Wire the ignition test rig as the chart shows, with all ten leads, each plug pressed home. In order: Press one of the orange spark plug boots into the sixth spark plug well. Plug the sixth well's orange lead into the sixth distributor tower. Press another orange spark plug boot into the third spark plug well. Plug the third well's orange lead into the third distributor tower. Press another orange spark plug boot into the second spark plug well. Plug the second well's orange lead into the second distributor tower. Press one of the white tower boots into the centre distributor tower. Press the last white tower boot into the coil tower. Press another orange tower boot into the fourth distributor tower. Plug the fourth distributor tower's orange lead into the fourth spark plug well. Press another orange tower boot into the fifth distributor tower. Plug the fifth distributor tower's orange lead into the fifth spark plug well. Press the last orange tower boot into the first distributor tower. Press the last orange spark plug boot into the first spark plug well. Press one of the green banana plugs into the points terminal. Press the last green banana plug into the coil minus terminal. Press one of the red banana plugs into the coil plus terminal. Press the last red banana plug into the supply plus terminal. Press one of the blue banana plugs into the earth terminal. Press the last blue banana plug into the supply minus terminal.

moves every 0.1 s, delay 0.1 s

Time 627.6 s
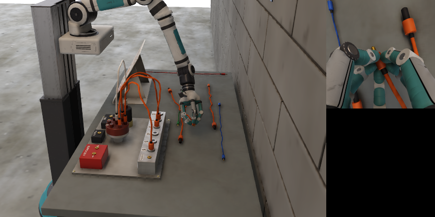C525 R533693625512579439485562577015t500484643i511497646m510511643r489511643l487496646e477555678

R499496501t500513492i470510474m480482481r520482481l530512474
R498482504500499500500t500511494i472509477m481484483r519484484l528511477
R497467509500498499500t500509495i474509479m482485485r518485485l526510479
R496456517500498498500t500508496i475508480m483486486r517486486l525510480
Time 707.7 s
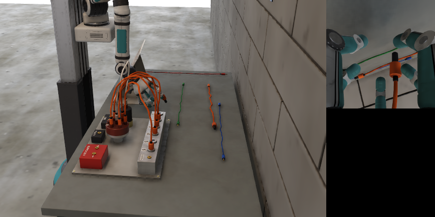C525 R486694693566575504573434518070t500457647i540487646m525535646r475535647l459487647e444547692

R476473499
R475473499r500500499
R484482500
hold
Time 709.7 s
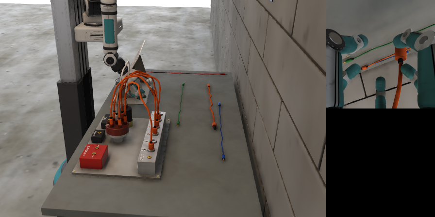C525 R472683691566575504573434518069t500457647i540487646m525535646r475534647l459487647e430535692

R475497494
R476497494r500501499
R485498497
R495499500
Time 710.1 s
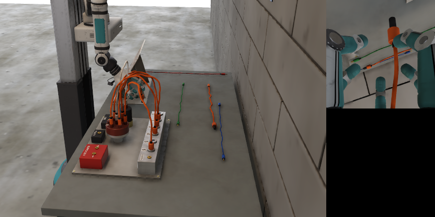C525 R462682688567574504573434518069t500457647i540487646m525535646r475534646l459487647e420534690

hold
hold
hold
Rr499500501
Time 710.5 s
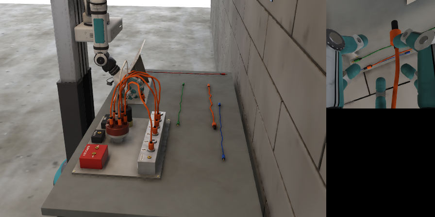C525 R462682689566575504573434518070t500457647i541487646m525535646r475535646l459487647e419533690

hold
hold
hold
hold
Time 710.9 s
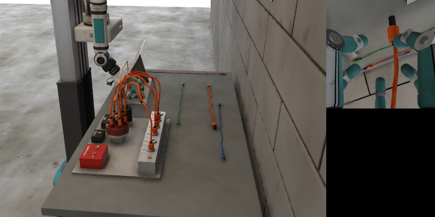C525 R462682689566575504573434518070t500457647i540487646m525535646r474535647l459487647e419533690

Rr501500500
hold
hold
hold
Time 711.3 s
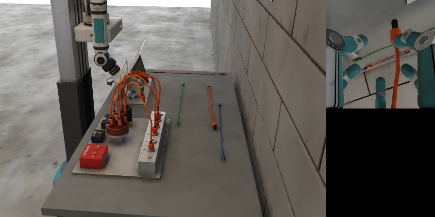C525 R462682689566575504573434518070t500457647i541487646m525535646r475535647l459487647e419533690

hold
hold
hold
Rr500500499
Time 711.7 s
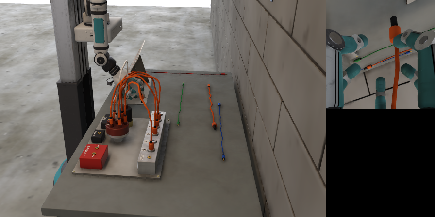C525 R462682689566575504573434518070t500457647i541487646m525535646r475535647l459487647e419533690

hold
hold
hold
hold
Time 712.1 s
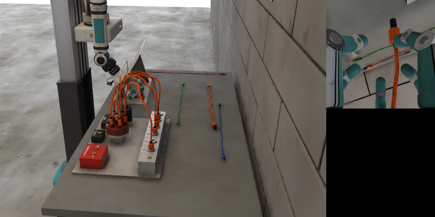C525 R462682689566575504573434518070t500457647i541487646m525535646r475535646l459487647e419533690

hold
Rr500500501
hold
hold
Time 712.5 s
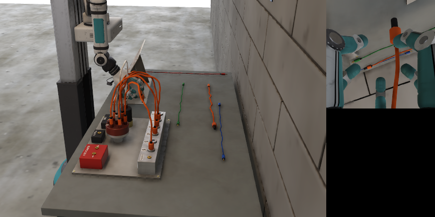C525 R462682689566575504573434518070t500457647i541487646m525535646r475535646l459487647e419533690

hold
hold
Rr500501500
hold
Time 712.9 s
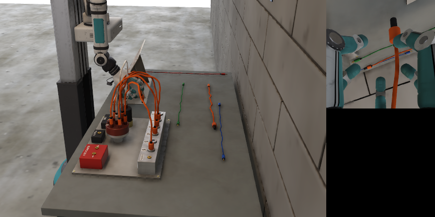C525 R462682689566575504573434518070t500457647i541487646m525535646r475535647l459487647e419533690

hold
hold
hold
hold
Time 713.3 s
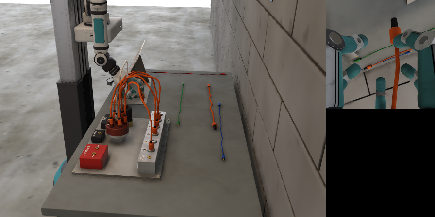C525 R462682689566575504573434518070t500457647i541487646m525535646r475535647l459487647e419533690

hold
R486489502501504500500t500502500i498501500m499498500r501497500l502501500
R474478503501508500500t500506500i495502500m497495500r504494500l505502500
R474465505498506499500t500509500i492503500m495493500r505492500l509503500
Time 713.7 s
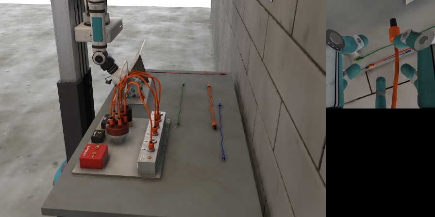C525 R458679689566575502574434514068t500458647i540487646m525534646r475534647l460487647e417532690

R485457506494500497500t500505500i491503500m494492500r504495500l509503500
R501457505492493497500t500505500i495501500m497496500r504495500l505501500
R515462504491487497500t500502500i498500500m499499500r501499500l501500500
R522466503490484496500t500504499i496501498m497497498r504495498l505501498
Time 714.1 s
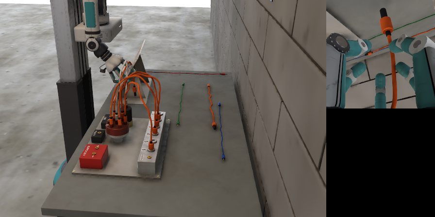C525 R455660691569572499570433526050t500467647i531490646m520527647r480526647l469490647e410514705

R523469502490484496500t500501500i499500500m499499500r501499500l501501500
R522470502490484497500t500501499i498501499m498498499r502498499l502501499
R523471503490484497500t500505499i493502498m495494498r505495498l506502498
R524472503490484496500t500500501i500500501m500499501r501503501l500500501
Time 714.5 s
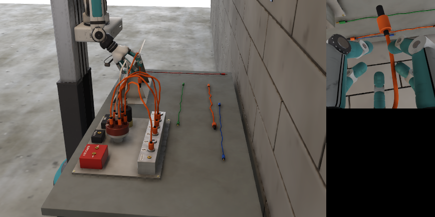C525 R464648691572569505559435548045t500468646i529490646m519526646r481520646l471491646e412508714

R524472505489484496500t500501500i499500500m499498499r504503500l501500500
R525472508488483497500t500498501i503499502m501501501r500512503l497499502
R525473506487484498500r499509502
R524474503489484497500
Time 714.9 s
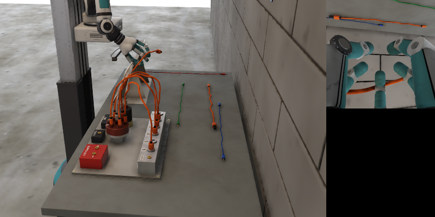C525 R476636693573567513540443572045t500469647i529490647m518525646r483524646l471491647e415502726

R524475504490484497500r499502500l499500500
R524476507491484497500r500499500
R524476509491484497500
R523477511491484497500r500499500
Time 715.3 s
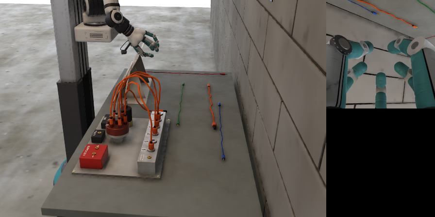C525 R486625696572567521519453586046t500469647i529490647m518525647r482526647l471491647e416499734

R523478514492483498500
R523480518492483498500
R522482520493483498500
R520485523493483499500
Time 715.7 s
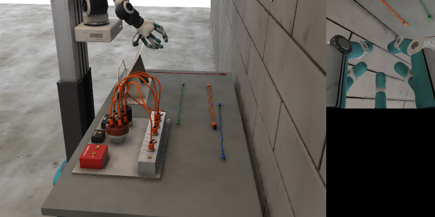C525 R495617702568568529498463593046t500469647i529490647m518525647r482525647l470491647e417498739

R519487526494483499500
R518489529495482500500
R516492530495482500500
R513495532495482501500
